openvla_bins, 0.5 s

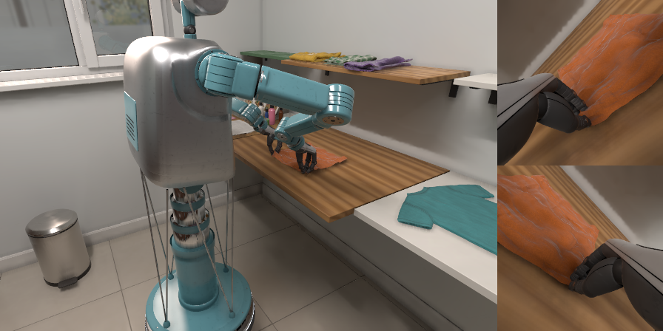R 225 17 1241, 5 90 43, 87 -25 43, 0, tips 15 39 125, 21 52 126, 4 52 125. L 119 -59 1415, 5 90 43, -87 25 -43, 1, tips 15 -36 125, 21 -54 126, 4 -51 126. Base. Camera 1328, -2 -91 -41

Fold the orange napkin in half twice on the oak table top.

128 128 128 128 128 128 0 129 141 124 127 120 125 128 122 127 128 128 128 128 128 128 0 130 110 120 127 141 123 128 135 124 128 128 128
